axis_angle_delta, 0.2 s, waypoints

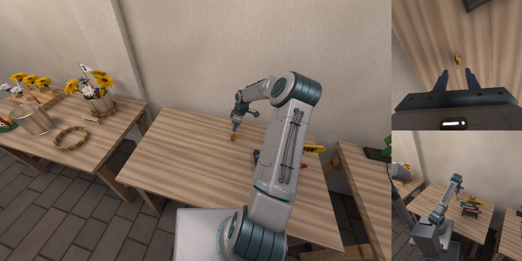R 637 -95 120, 1 0 -100, -90 43 -1, 41. Base. Camera 3 149 804, 66 0 -75, -1 -100 0

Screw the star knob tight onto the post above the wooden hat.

position: 0.0 0.0 -1.2; rotation: -0.24 -0.52 0.82 0.5
base: 0.0 0.0 0.0
